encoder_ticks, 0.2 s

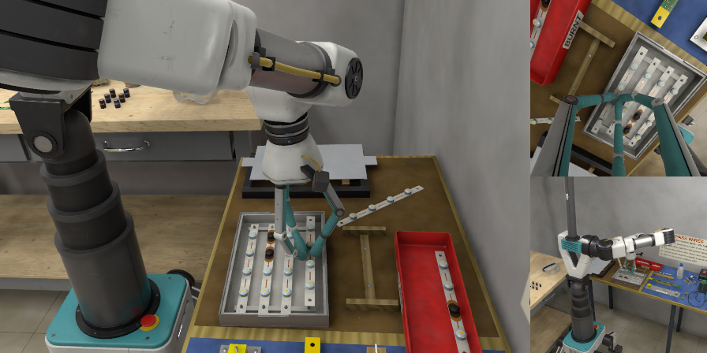R joints 104 52 -122 113 -100 63 63, 456 -197 739, 8 0 -100, -100 0 -8, 4, tips 0 -14 199, 5 2 199, -5 2 199. Torso joints 282. Camera 483 -774 1234, -12 84 -52, 99 9 -7
3229,2640,661,3338,908,2761,2765,4,0,-14,199,5,2,199,-5,2,199,282

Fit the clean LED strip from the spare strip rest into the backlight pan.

3227,2640,661,3338,907,2760,2765,0,0,-11,198,1,1,197,0,0,197,282
